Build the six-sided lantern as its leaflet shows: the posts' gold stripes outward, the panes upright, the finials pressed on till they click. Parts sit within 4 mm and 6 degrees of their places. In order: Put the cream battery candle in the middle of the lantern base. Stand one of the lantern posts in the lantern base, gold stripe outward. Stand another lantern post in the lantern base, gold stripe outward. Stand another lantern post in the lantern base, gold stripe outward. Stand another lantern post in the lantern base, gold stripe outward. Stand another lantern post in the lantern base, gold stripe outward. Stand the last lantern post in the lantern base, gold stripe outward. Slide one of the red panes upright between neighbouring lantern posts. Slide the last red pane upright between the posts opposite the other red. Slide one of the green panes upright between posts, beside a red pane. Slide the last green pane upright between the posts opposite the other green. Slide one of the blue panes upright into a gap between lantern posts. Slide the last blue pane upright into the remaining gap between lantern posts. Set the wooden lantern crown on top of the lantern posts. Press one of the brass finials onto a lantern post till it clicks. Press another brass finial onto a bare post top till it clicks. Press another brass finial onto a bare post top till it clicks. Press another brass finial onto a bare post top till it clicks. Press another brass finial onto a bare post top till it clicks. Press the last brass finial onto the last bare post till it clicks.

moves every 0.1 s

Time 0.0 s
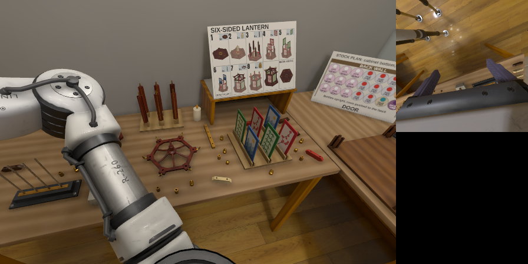C543 R395575243499600500400499497110e448541311 E498544

hold
R500497500
R500490500e500491500
R500482500e500482500
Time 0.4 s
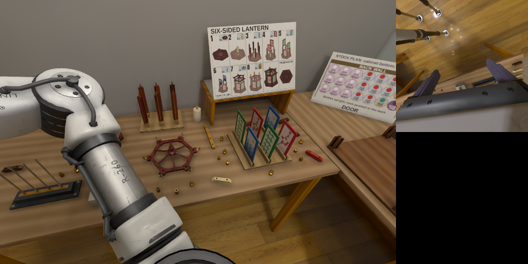C543 R395574243500600500400500497110e448542311 E498544

R500476499e500476500
R500476500e500476499
R500477500e500478500
R500484500e500482501
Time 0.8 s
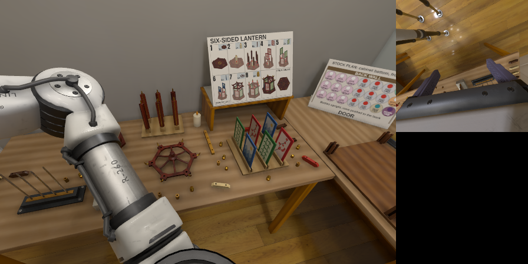C543 R395574243499600500400499497110e448542311 E498544

R500493500e500490501
hold
hold
R500499500
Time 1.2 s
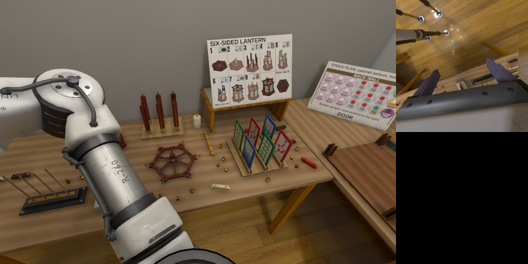C543 R395575243499600500400500497110e448541311 E498544

hold
R501500501500500500460
R507503508500502500460
R515507516500505500460
R525512528500508499460
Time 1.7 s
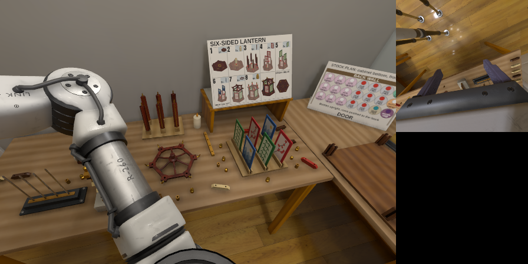C543 R398576246499600501400499500089e452542314 E498544

R533517537500510498463
R538519543501511498500
R540520544501512499500
R540520545501512499500e564506523
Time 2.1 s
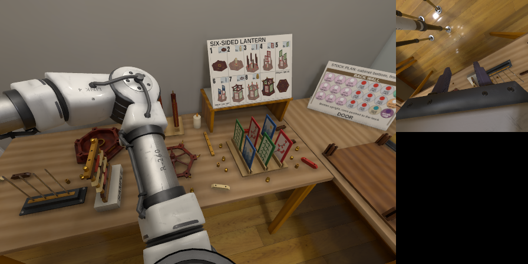C543 R413584263501600501401501516052e472547326 E498544

R540520545501512498500e569503518
R541520545501512498500e567509513
R540521545501512498500e570508507
R540521546501512498500e572503499
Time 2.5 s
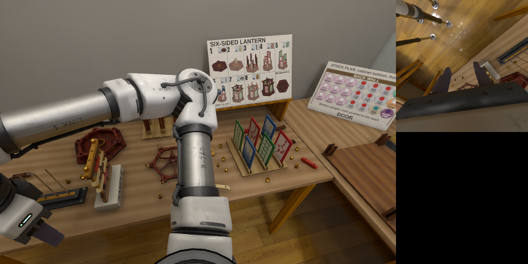C543 R430593281503600502406502533052e501550332 E498544

R540520545501512498500e569508495
R541520544501512499500e565515491
R540520545501513499500e565504482
R540520545502513499500e561500477
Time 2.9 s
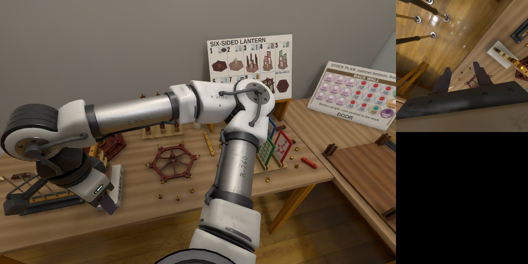C543 R448602300505600502413504549052e530554327 E498544

R540520545502512499500
R540521545502512499500
R540521546502512498500
R540520546502512498500
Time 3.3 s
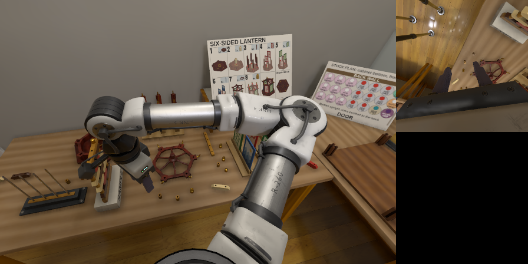C543 R465611319507600503423504564052e551559317 E498544

R540520545502512499500
R540521546502512499500
R540521546502512499500
R540521546502512499500
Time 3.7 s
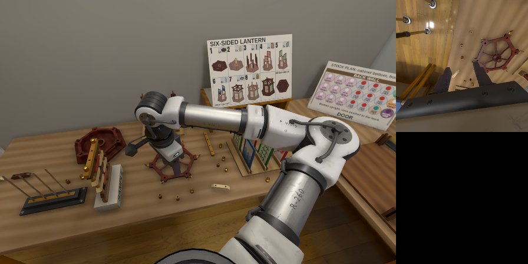C543 R482619338509600503436503577052e563565308 E498544

R540520546503512498500
R540520546503512498500
R539521545502512499500
R537520544502512499500
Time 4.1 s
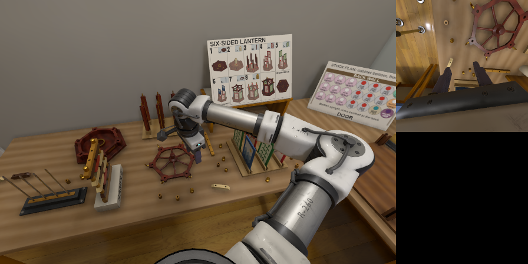C543 R500628356511599504451502587052e568569304 E498544

R535518541503511499500
R530515535503509499500
R524513529502507499500
R516509521501505499500
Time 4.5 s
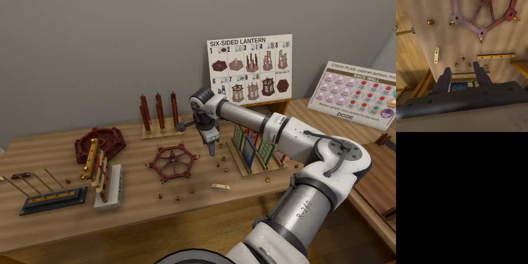C543 R513635371513599504463501593052e568572304 E498544

R510506514501503500500
R505502507501502500500
hold
hold
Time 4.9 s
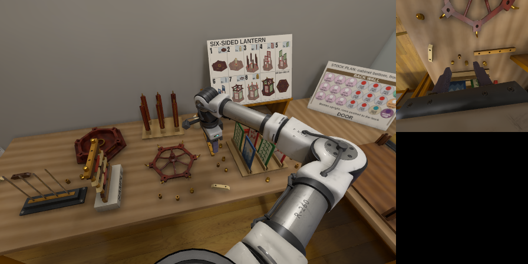C543 R516636375513599505466500594052e567573304 E498544

R499500500
hold
hold
B502502499
B507507497
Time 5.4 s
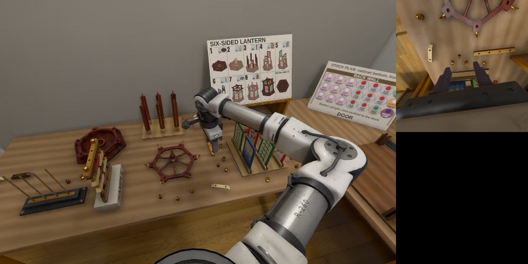C543 R516636375513599505466500594052e567573304 E498544

B516514493
B525522489
B532529486
B537534483
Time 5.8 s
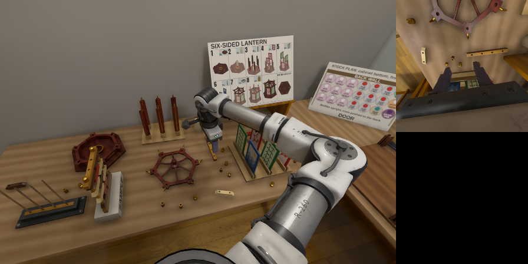C543 R516636375513599505466500594052e567573304 E498544

B541537481
B544539480
R500501501 B544539481
B543538481
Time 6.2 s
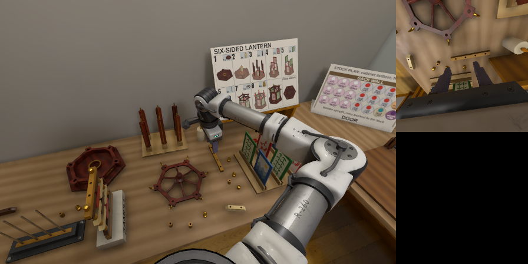C543 R516636375513599505466500594052e567573304 E498544

B539535482
B534531484
B528525488
B521519491
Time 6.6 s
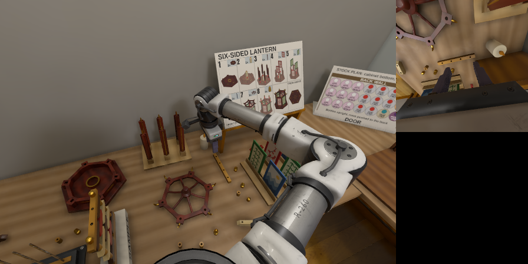C543 R516636375514599505466500594052e568573304 E498544

B513512494
hold
hold
hold
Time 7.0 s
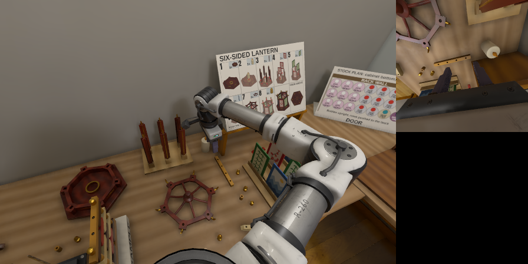C543 R516636375513599505466500594052e567573304 E498544

hold
hold
hold
hold
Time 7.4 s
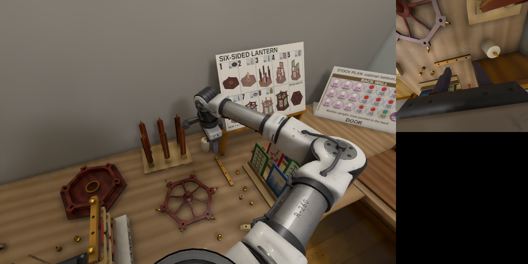C543 R516636375513599505466500594052e567573304 E498544

E501503
E504516
E509532
E510537
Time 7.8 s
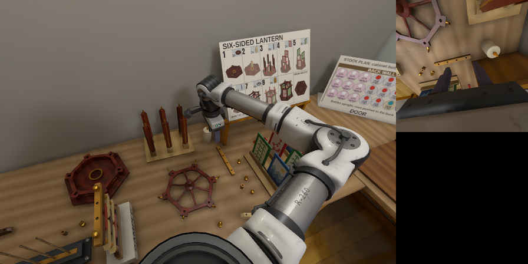C548 R519635375514599505468500595052e569571304 E499548

E508528
hold
hold
hold
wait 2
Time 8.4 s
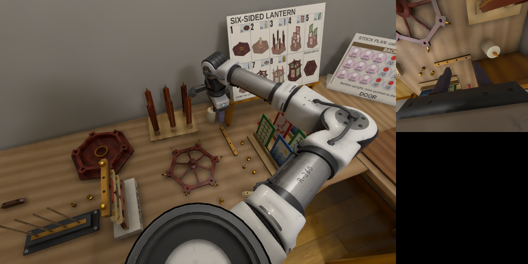C552 R522633376514599504470500595052e570570304 E500552

hold
R498498511
R495497524
R492495539
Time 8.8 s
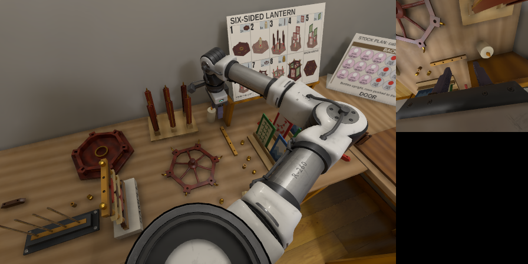C552 R521632383513599504470500595052e568570307 E500552

R491496547
R491503544
R493513534
R497517520
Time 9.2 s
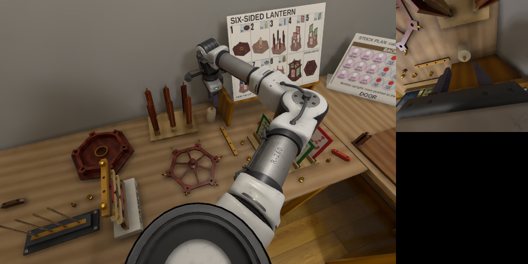C552 R518635399513599503470501595052e556571319 E500552

R499516508
R500509502
hold
hold
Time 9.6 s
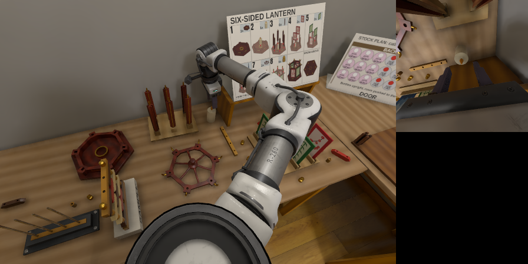C552 R518638400513599504470500595052e554573320 E500552

R500509499501499500500
R500518500
R500525500
R499528500
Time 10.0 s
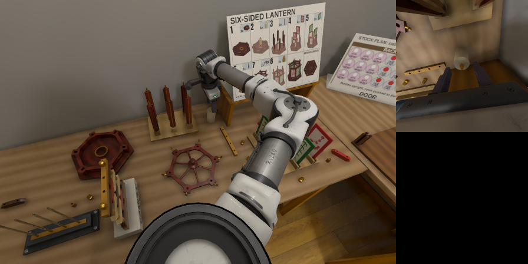C552 R518646400513599505470499595052e554576320 E500552

R499529500
R500527500
R500520500
R500514499
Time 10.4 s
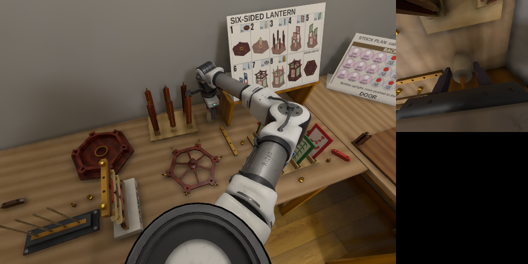C552 R517656400513599505469499595052e553581320 E500552

R500507500
hold
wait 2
R500500500500500500460
R500500500500500500460
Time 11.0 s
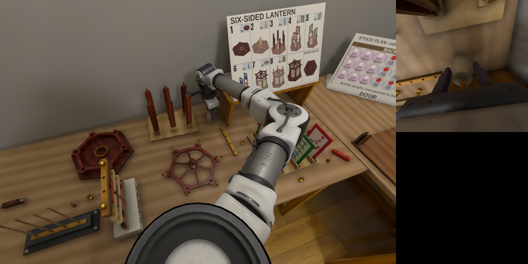C552 R517657400513599505469499595052e553582320 E500552

R500500500500500500460
R500500500500500500460
R500500500500500500490
R500500500500500500490
R500494500500500500490
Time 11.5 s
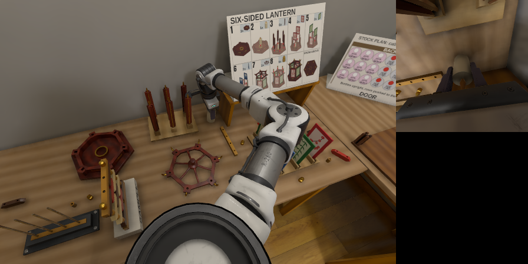C552 R517657400513599505469499595039e553582320 E500552

R500484500
R500469500
R501455500e503481500
R500444500
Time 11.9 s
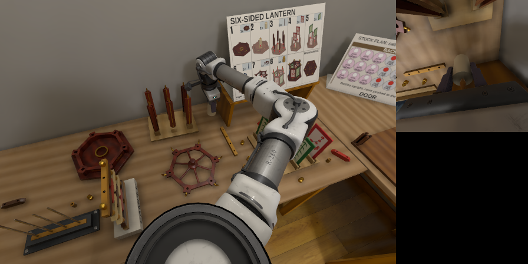C552 R517643400513599505469499595039e554577320 E500552

R500439500
R499437500
R497436499
R490438496
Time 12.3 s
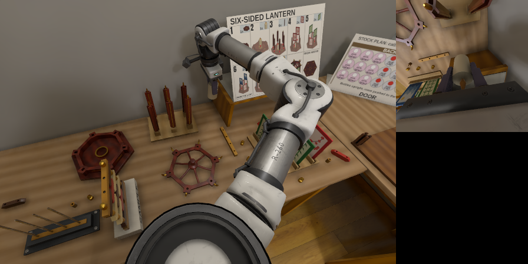C552 R516616400513599505469499595039e554564319 E500552

R480442492
R468451487
R456462482
R448475478
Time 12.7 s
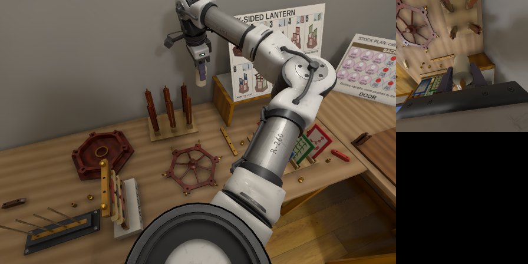C552 R501597394514599505469499595039e550553320 E500552

R444486476
R443494475499501500500
R441498475
R441500475
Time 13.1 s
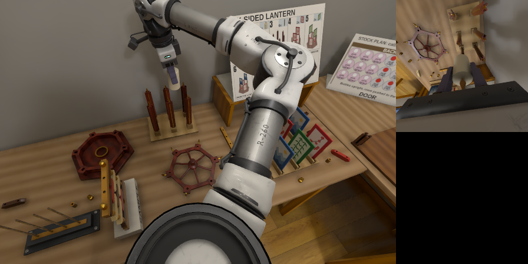C552 R477595383514599505470500595039e540549325 E500552

R441500475e470501513
R441500475
R441500475
R442500475
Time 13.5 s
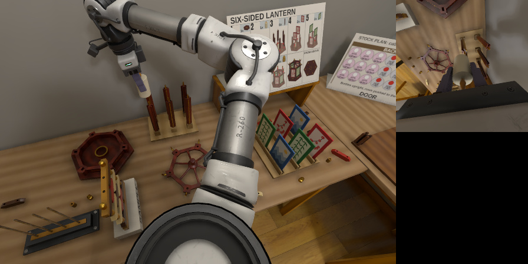C552 R452594373514599504470500595039e526548330 E500552

R442500475
R441500474500501501500
R441501474
R442505475
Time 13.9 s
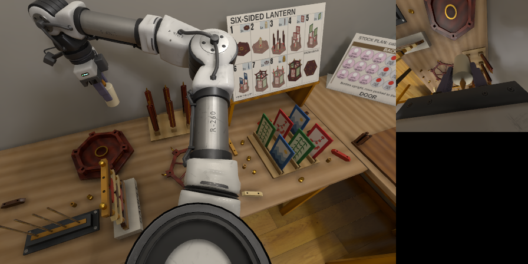C552 R427595363513599504471500596039e507548334 E500552

R443511476500500500500
R447522477
R454535480
R465546485
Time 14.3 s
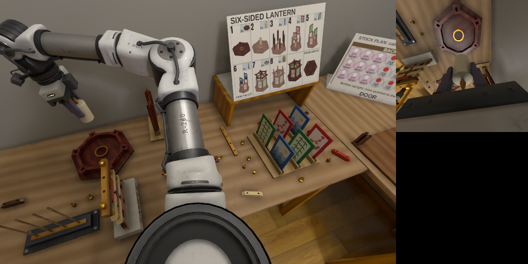C552 R406606354514599504471500596039e488552335 E500552

R477555490
R488559494
R495559497
R499553499
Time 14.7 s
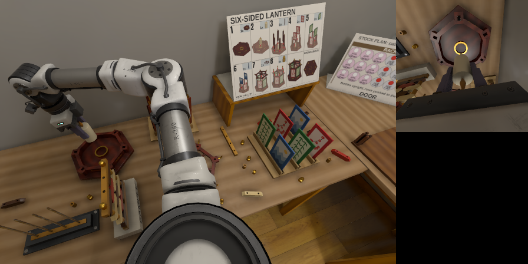C552 R401630352514599504471500596039e482564336 E500552

R500544500
R500533500
R500523500
R500513499
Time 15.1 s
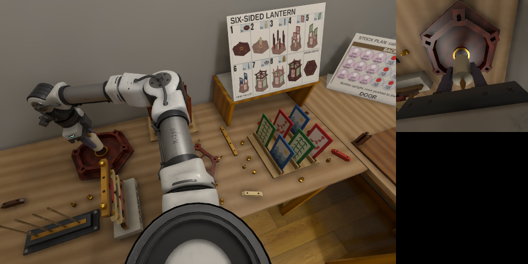C552 R401643352513599504471500596039e481571336 E500552

R500505500
hold
hold
hold
R500504499
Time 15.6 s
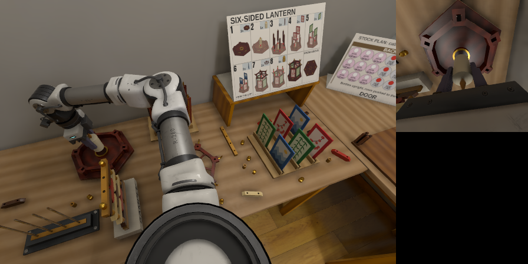C552 R401644352513599504471500596039e481572336 E500552

R500508499501500500500
R500511500
R500511500
R500509500
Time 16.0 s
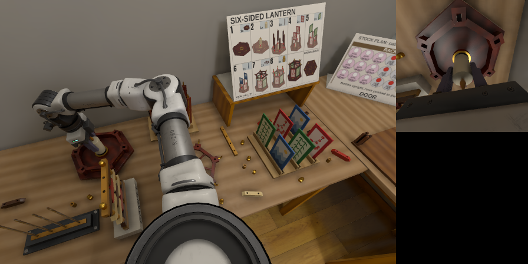C552 R401648352513599505471499596039e481574336 E500552

R500506500
R500505500
R500505500
R500507500
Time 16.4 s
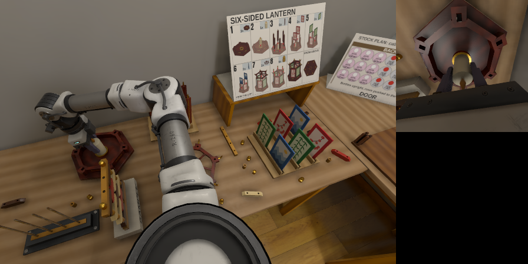C552 R401651352513599505471499596039e480575336 E500552

R500509500
hold
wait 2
R500501500500500500516
hold
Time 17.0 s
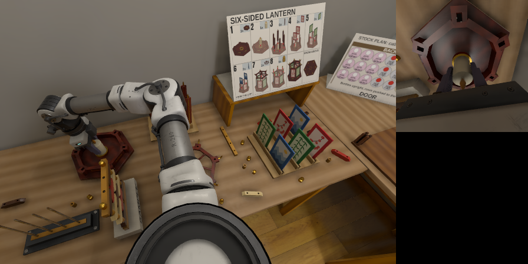C552 R401653352513599505471499596039e480576336 E500552

hold
hold
hold
hold
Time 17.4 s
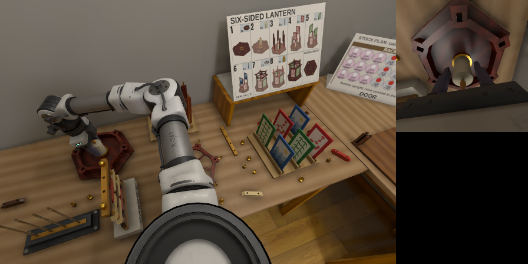C552 R401653352513599505471499596055e480576336 E500552

R500493501
R500482501
R506469503
R518458508499500501500e524481504
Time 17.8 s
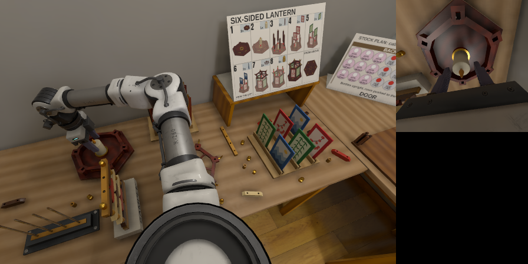C552 R403644353513599505471499596055e482572336 E500552

R530454515499501502500e536479505
R540455520499501503500e545479504
R545459522499501503500
R548463523499501503500
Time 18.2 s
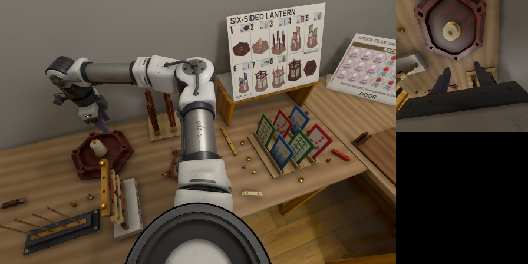C552 R420625361508600504472499596055e500564337 E500552

R548464524498501503500
R549464524498501503500
R549466524499501503500
R548470524499501503500
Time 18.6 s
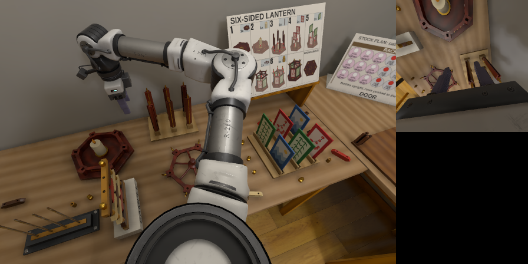C552 R440611370503600502474499596055e519557334 E500552

R545478522499501503500
R539489518499501502500
R527500513499500501500
R514509507499500501500
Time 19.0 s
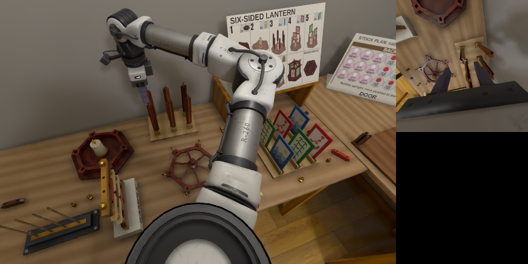C552 R455607377500600501474499597055e531556331 E500552

R505511503
R501507501
hold
hold
hold
